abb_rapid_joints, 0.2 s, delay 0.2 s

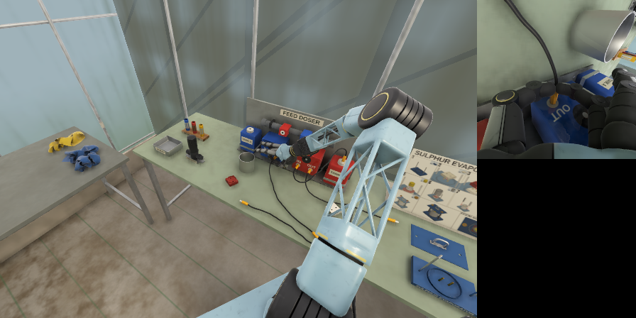R joints 61 54 31 97 41 20 -119, 771 -367 912, 62 25 -75, 58 50 65, 0, tips 0 -13 158, 30 107 170, 0 7 161, -30 113 167. Torso joints 544. Base. Head -23 41. Camera 16 172 1704, 70 -30 -65, -39 -92 0
MoveAbsJ [61.2,54.2,31.4,97.2,40.8,20.1,-118.6], vmax, fine, tool0;
g_MoveTo 0.0;
Set_thumb [0.0,-13.4,157.8];
Set_index [30.3,107.0,170.1];
Set_middle [0.0,7.2,161.5];
Set_ring [-30.3,112.7,166.9];
Set_torso [544.3];
Set_base [0.0,0.0,0.0];
Set_head [-23.1,40.9];

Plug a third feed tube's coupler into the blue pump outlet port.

MoveAbsJ [60.4,54.6,29.8,94.4,39.9,22.3,-117.5], vmax, fine, tool0;
g_MoveTo 0.1;
Set_thumb [0.0,-9.9,155.8];
Set_index [30.3,116.1,163.4];
Set_middle [0.0,-1.0,157.0];
Set_ring [-30.3,119.3,161.4];
